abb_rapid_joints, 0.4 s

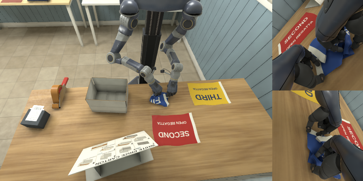R joints 48 31 -97 97 33 -55 -4, 405 2 817, 1 0 -100, 58 82 1, 11, tips 15 29 124, 15 64 125, 7 44 74, -10 40 67, -21 39 59. L joints 65 -19 -65 105 -5 -61 -20, 419 96 816, 0 0 -100, -97 26 0, 11, tips 15 -28 124, 15 -66 126, 6 -43 74, -10 -40 66, -21 -39 59. Torso joints 630. Base. Camera 973 -227 1745, -54 6 -84, 5 100 3
T_ROB_R: MoveAbsJ [47.9,31.0,-96.7,96.5,32.9,-54.8,-4.3], vmax, fine, tool0;
T_ROB_R: g_MoveTo 10.5;
T_ROB_R: Set_thumb [15.3,28.6,124.2];
T_ROB_R: Set_index [15.1,64.4,124.8];
T_ROB_R: Set_middle [6.5,43.8,74.1];
T_ROB_R: Set_ring [-9.8,39.9,66.5];
T_ROB_R: Set_little [-21.0,38.5,59.2];
T_ROB_L: MoveAbsJ [64.6,-19.2,-65.3,105.1,-5.5,-61.3,-19.9], vmax, fine, tool0;
T_ROB_L: g_MoveTo 11.3;
T_ROB_L: Set_thumb [15.1,-28.5,124.4];
T_ROB_L: Set_index [14.7,-66.3,125.8];
T_ROB_L: Set_middle [6.2,-43.2,74.1];
T_ROB_L: Set_ring [-9.8,-40.3,65.9];
T_ROB_L: Set_little [-21.4,-39.2,59.4];
Set_torso [630.5];
Set_base [0.0,0.0,0.0];

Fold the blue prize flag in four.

T_ROB_R: MoveAbsJ [47.6,31.0,-96.5,96.7,32.9,-55.5,-4.0], vmax, fine, tool0;
T_ROB_R: g_MoveTo 5.1;
T_ROB_R: Set_thumb [15.3,32.6,124.1];
T_ROB_R: Set_index [15.7,60.8,125.2];
T_ROB_R: Set_middle [6.4,44.0,74.2];
T_ROB_R: Set_ring [-9.8,39.9,66.7];
T_ROB_R: Set_little [-20.7,38.6,59.1];
T_ROB_L: MoveAbsJ [64.6,-19.3,-65.4,105.1,-5.7,-61.8,-19.8], vmax, fine, tool0;
T_ROB_L: g_MoveTo 4.2;
T_ROB_L: Set_thumb [15.1,-33.5,124.4];
T_ROB_L: Set_index [15.6,-61.1,125.4];
T_ROB_L: Set_middle [5.8,-43.3,73.9];
T_ROB_L: Set_ring [-9.8,-40.2,66.6];
T_ROB_L: Set_little [-21.1,-39.3,59.5];
Set_base [-0.1,0.0,0.0];
